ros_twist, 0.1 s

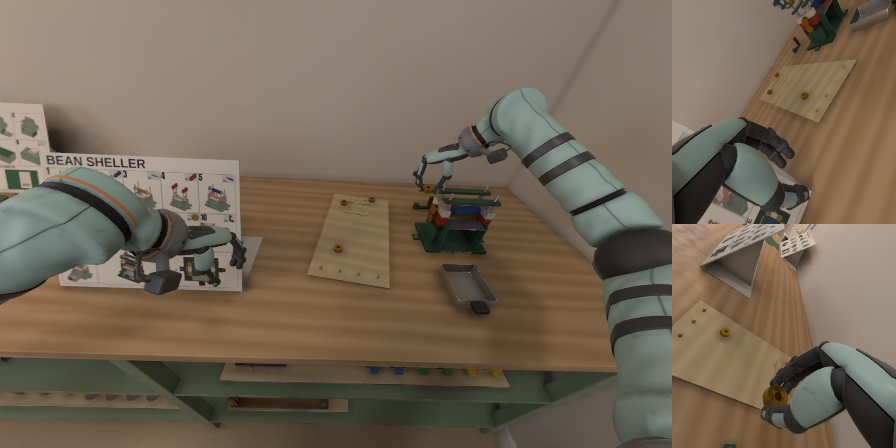R 585 -369 208, 0 0 -100, 70 71 0, 18, tips 13 22 104, 20 52 106, 6 53 105. L 459 85 162, 0 0 -100, -76 65 0, 30, tips 12 -18 105, 20 -61 105, 5 -61 105. Base. Camera 174 -23 476, 75 -22 -63, -24 -97 4

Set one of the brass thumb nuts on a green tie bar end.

right_twist: {linear: {x: 0.008, y: -0.216, z: 0.025}, angular: {x: 0.00, y: 0.01, z: 0.53}}
right_gripper: {position: 0.003}
right_thumb: {thumb_x: 0.000, thumb_y: 0.000, thumb_z: 0.000}
right_index: {index_x: 0.000, index_y: 0.000, index_z: 0.000}
right_middle: {middle_x: 0.000, middle_y: 0.000, middle_z: 0.000}
left_twist: {linear: {x: 0.000, y: 0.000, z: 0.000}, angular: {x: 0.00, y: 0.00, z: 0.00}}
left_gripper: {position: 0.030}
left_thumb: {thumb_x: 0.000, thumb_y: 0.000, thumb_z: 0.000}
left_index: {index_x: 0.000, index_y: 0.000, index_z: 0.000}
left_middle: {middle_x: 0.000, middle_y: 0.000, middle_z: 0.000}
cmd_vel: {linear: {x: 0.000, y: 0.000}, angular: {z: 0.00}}
